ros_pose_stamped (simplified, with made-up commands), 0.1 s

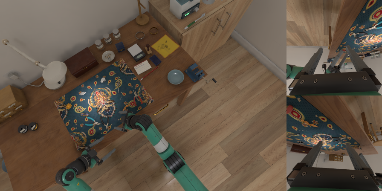R 628 -59 833, 52 46 -72, -66 75 0, 80. L 545 57 853, 17 -65 -74, 97 25 0, 80. Base. Camera 386 -168 1697, 31 -10 -95, -56 -82 -10
right_pose: {position: {x: 0.6284, y: -0.0591, z: 0.8328}, orientation: {x: -0.326, y: 0.868, z: 0.132, w: 0.350}}
right_gripper: {position: 0.0800}
left_pose: {position: {x: 0.5449, y: 0.0575, z: 0.8532}, orientation: {x: 0.573, y: 0.737, z: -0.219, w: 0.284}}
left_gripper: {position: 0.0800}
base: {forward: 0.0000, left: 0.0000, turn_left: 0.000}

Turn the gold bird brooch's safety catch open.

right_pose: {position: {x: 0.6284, y: -0.0595, z: 0.8323}, orientation: {x: -0.326, y: 0.868, z: 0.131, w: 0.350}}
left_pose: {position: {x: 0.5449, y: 0.0571, z: 0.8527}, orientation: {x: 0.573, y: 0.737, z: -0.219, w: 0.285}}
base: {forward: 0.0010, left: -0.0190, turn_left: 0.025}
